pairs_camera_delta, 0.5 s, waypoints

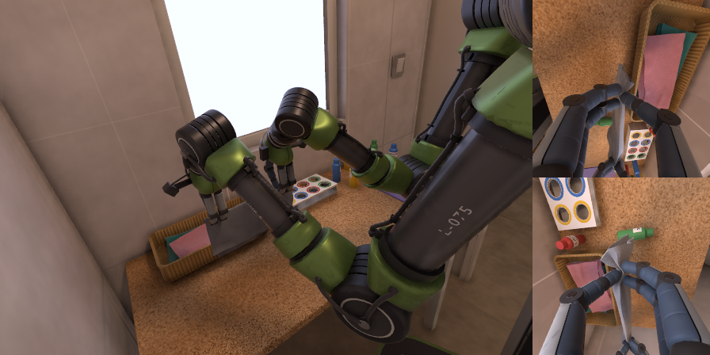R 32 27 673, 5 82 57, 54 46 -71, 0, tips 0 -9 142, 12 9 145, -12 9 145. L -122 88 595, 6 82 57, -53 -45 71, 0, tips 0 7 143, 12 -8 145, -12 -8 145. Base. Camera 517, -13 -88 -45

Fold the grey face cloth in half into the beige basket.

R: position x=+0 y=+0 z=+0 rotation rx=-0.1 ry=+0.0 rz=+0.1 grip=-1 thumb thumb_x=+0 thumb_y=+11 thumb_z=-5 index index_x=+0 index_y=-10 index_z=-4 middle middle_x=+0 middle_y=-11 middle_z=-5 | L: position x=+0 y=+0 z=+0 rotation rx=-0.1 ry=-0.1 rz=+0.1 thumb thumb_x=+0 thumb_y=-7 thumb_z=-3 index index_x=+0 index_y=+6 index_z=-3 middle middle_x=+0 middle_y=+5 middle_z=-2 | base forward=-1 left=-1 turn_left=+0.0
